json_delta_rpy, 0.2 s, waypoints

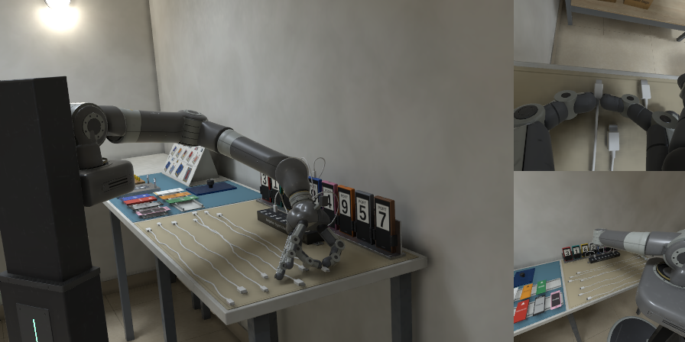R 234 -584 22, -49 -47 -74, -79 60 14, 4, tips 0 -16 158, 30 109 168, 0 11 160, -30 109 170. Base. Camera -991 -1081 537, 86 47 -19, 46 -88 -7

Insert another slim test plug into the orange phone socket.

{"arm": {"position": {"x": 0.0, "y": 0.0, "z": 20.0}, "rotation": {"roll": -0.1, "pitch": -0.1, "yaw": 0.0}, "grip": 0.00, "thumb": {"thumb_x": 0.0, "thumb_y": 6.0, "thumb_z": -4.0}, "index": {"index_x": 0.0, "index_y": -13.4, "index_z": 6.9}, "middle": {"middle_x": 0.0, "middle_y": -8.0, "middle_z": -5.0}, "ring": {"ring_x": 0.0, "ring_y": -1.0, "ring_z": 1.0}}}
